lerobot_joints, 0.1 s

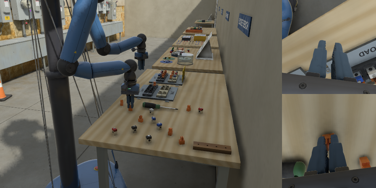R joints -8 -31 121 0 -90 -56, 243 -194 31, 0 0 -100, -90 45 0, 9. L joints 16 13 91 0 -104 -91, 500 339 97, 0 1 -100, 97 26 0, 14. Torso joints 818. Base. Camera -138 -1402 564, 32 88 -34, 94 -34 0
{"right_j1.pos": -7.7, "right_j2.pos": -30.7, "right_j3.pos": 120.7, "right_j4.pos": 0.0, "right_j5.pos": -90.0, "right_j6.pos": -55.8, "right_grip.pos": 10, "left_j1.pos": 16.1, "left_j2.pos": 13.5, "left_j3.pos": 90.7, "left_j4.pos": -0.4, "left_j5.pos": -104.0, "left_j6.pos": -91.4, "left_grip.pos": 15, "t1.pos": 818.3, "forward.pos": 0.0, "left.pos": 0.0, "turn_left.pos": 0.0}

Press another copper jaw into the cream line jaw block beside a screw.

{"right_j1.pos": -7.8, "right_j2.pos": -30.9, "right_j3.pos": 122.9, "right_j4.pos": 0.0, "right_j5.pos": -92.0, "right_j6.pos": -55.8, "right_grip.pos": 0, "left_j1.pos": 16.1, "left_j2.pos": 13.5, "left_j3.pos": 90.7, "left_j4.pos": -0.4, "left_j5.pos": -104.0, "left_j6.pos": -91.4, "left_grip.pos": 15, "t1.pos": 818.4, "forward.pos": 0.0, "left.pos": 0.0, "turn_left.pos": 0.0}
